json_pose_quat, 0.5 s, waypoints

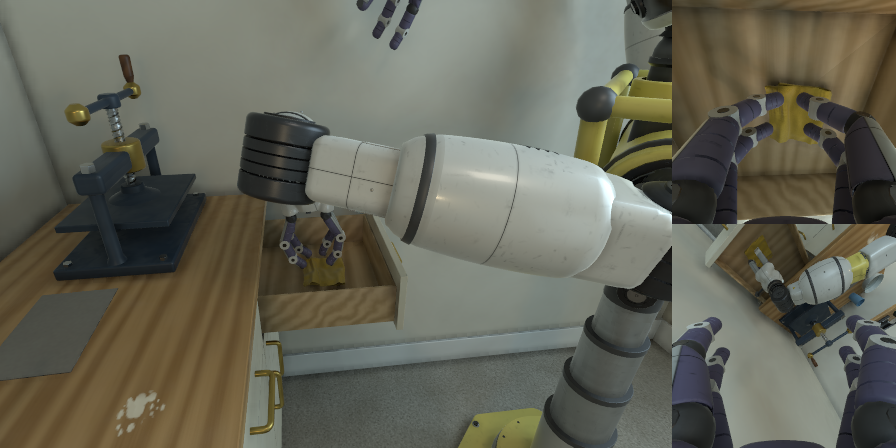R 654 87 1360, 39 42 -82, -20 91 37, 202, tips 29 -117 235, 29 116 235, -29 116 235, -29 -116 235. L 757 221 730, -5 -1 -100, -70 -71 5, 20, tips 29 32 235, 29 -13 235, -29 -32 234, -29 50 234. Camera 82 948 1350, 56 -69 -46, -78 -62 -1
{"right": {"position": [0.654, 0.087, 1.360], "rotation": [0.217, -0.059, 0.953, 0.205], "gripper": 0.202, "thumb": [0.029, -0.117, 0.235], "index": [0.029, 0.116, 0.235], "middle": [-0.029, 0.116, 0.235], "ring": [-0.029, -0.116, 0.235]}, "left": {"position": [0.757, 0.221, 0.730], "rotation": [0.017, 0.924, -0.381, -0.022], "gripper": 0.020, "thumb": [0.029, 0.032, 0.235], "index": [0.029, -0.013, 0.235], "middle": [-0.029, -0.032, 0.234], "ring": [-0.029, 0.050, 0.234]}}

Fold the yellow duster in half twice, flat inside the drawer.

{"left": {"position": [0.761, 0.217, 0.731], "rotation": [0.013, 0.906, -0.422, -0.029], "gripper": 0.018, "thumb": [0.029, 0.032, 0.234], "middle": [-0.029, -0.037, 0.234], "ring": [-0.029, 0.049, 0.234]}}
